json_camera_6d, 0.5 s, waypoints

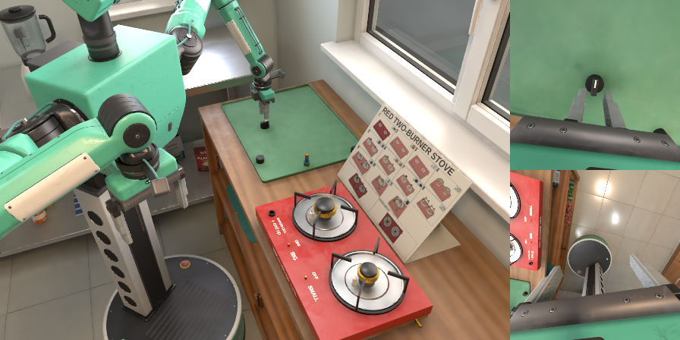R -181 87 798, 5 76 65, -73 48 -49, 110. L 38 -230 1785, 6 76 64, 41 57 -71, 28. Base. Camera 1055, -6 -76 -65
{"right": {"position": [-0.181, 0.087, 0.798], "rotation": [0.686, 0.447, -0.574, -0.726, 0.479, -0.494], "gripper": 0.110}, "left": {"position": [0.038, -0.230, 1.785], "rotation": [0.908, -0.308, 0.283, 0.414, 0.567, -0.712], "gripper": 0.028}, "base": [0.000, 0.000, 0.000]}

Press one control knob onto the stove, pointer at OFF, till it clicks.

{"right": {"position": [-0.181, 0.087, 0.798], "rotation": [0.686, 0.447, -0.574, -0.726, 0.479, -0.494], "gripper": 0.110}, "left": {"position": [0.038, -0.223, 1.790], "rotation": [0.900, -0.318, 0.299, 0.433, 0.561, -0.706], "gripper": 0.028}, "base": [0.000, 0.000, 0.000]}
